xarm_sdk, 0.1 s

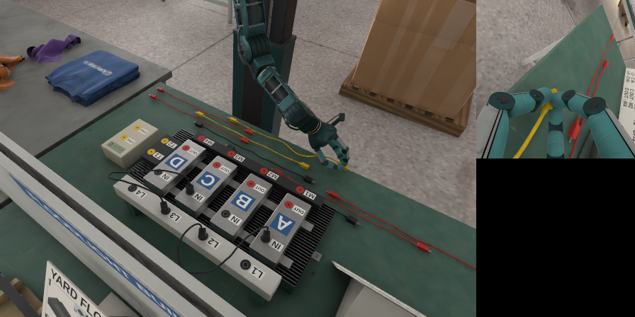R 181 494 50, 3 81 -58, 89 24 38, 2, tips 0 -14 150, 1 1 149, -12 7 151. Base. Camera 918 548 769, -57 -36 -74, -55 83 3
arm.set_servo_cartesian([181.0, 494.1, 49.9, 146.7, -45.9, 130.1])
arm.set_gripper_position(14)
arm.move_thumb(0.0, -13.6, 150.5)
arm.move_index(1.2, 0.7, 149.1)
arm.move_middle(-11.7, 6.7, 150.6)
base.move(0.0, 0.0, 0.0)

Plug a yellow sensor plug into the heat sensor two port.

arm.set_servo_cartesian([211.3, 461.5, 66.2, 158.7, -48.6, 113.1])
arm.set_gripper_position(33)
arm.move_thumb(-1.0, 5.3, 139.5)
arm.move_index(-11.8, -7.3, 139.1)
arm.move_middle(10.3, -10.3, 132.6)
